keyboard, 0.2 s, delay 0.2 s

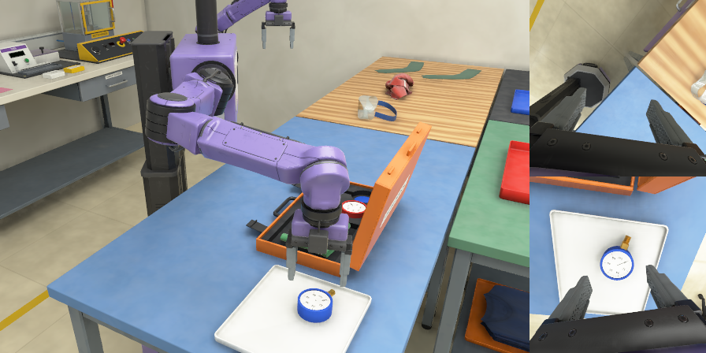R 97 549 697, 0 100 0, 98 0 -19, 84. L 50 351 1835, 0 100 0, 100 0 3, 94. Base. Camera 643, 0 45 90, 100 0 0

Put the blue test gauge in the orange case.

R> a2 f17
